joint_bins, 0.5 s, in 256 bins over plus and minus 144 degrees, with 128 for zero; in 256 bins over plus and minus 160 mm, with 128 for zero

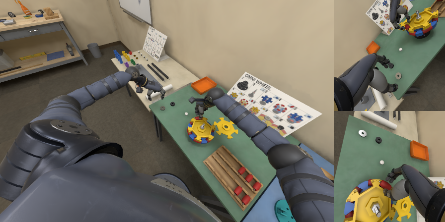R joints 60 8 -74 73 50 -75 28, 549 38 937, -27 -18 -95, 79 52 -32, 25, tips 15 27 124, 23 68 125, 6 68 125, -10 43 56, -22 42 50. L joints 27 61 -32 96 84 -58 -32, 518 330 978, 0 -1 -100, -68 73 -1, 61, tips 15 -9 125, 24 -85 126, 6 -85 126, -10 -40 66, -21 -39 59. Torso joints 820. Base. Camera 115 35 1521, 51 28 -81, 47 -88 0

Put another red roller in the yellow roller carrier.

126 145 130 149 132 129 125 79 128 127 128 128 129 128 128 129 128 128 126 134 128 127 132 128 128 128 128 128 128 128 162 128 128 128 128 128 128 128 128 128 128 128 128 128 128 128 128 128 128 128
